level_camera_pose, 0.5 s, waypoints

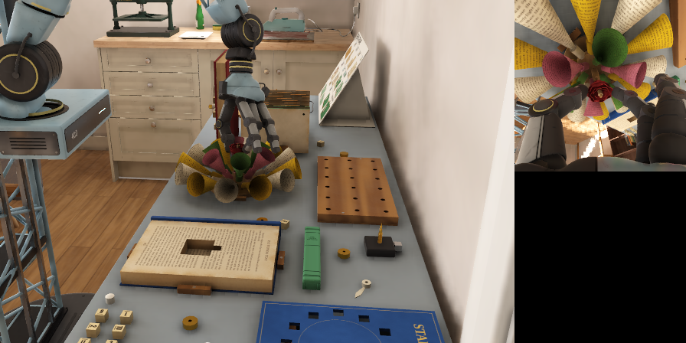R -48 446 1253, -4 95 -32, 69 -20 -69, 40, tips 0 -33 176, 30 100 175, 0 30 178, -30 99 175. Base. Camera 1379, 0 38 92, 100 0 0
R488611563496595468569480431040t500500500i500500500m500500500r500500500 B500500500

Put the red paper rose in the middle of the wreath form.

R488613563496595469569480431025t500507498m500489497
